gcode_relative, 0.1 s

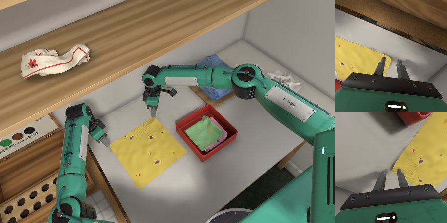R 738 43 46, -9 14 -99, -79 59 16, 33. L 724 307 48, -13 -13 -98, 96 22 -16, 33. Base. Camera 134 279 938, 52 -26 -81, -53 -84 -7

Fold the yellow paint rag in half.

T1 G91 G1 X-1.3 Y-0.1 Z4.1 A-0.7 B-0.6 C-0.7 S32.8
T2 G91 G1 X-1.4 Y-1.0 Z4.0 A1.3 B-1.3 C2.7 S33.1
